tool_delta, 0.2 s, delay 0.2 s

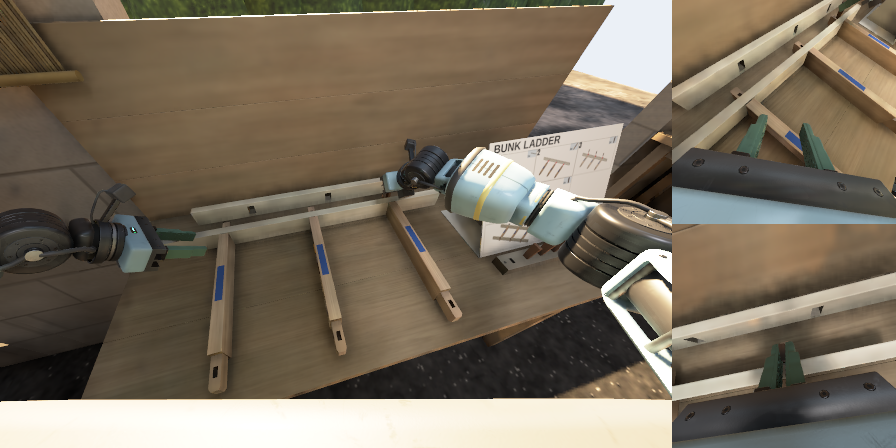R 167 445 550, -15 78 61, 97 0 24, 6. L -305 384 290, 50 70 50, 71 0 -70, 46. Base. Head 0 48. Camera 529, 0 74 67, 100 0 0

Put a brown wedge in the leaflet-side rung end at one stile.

R498500502500499500513 L500500500 B500500500 E500500
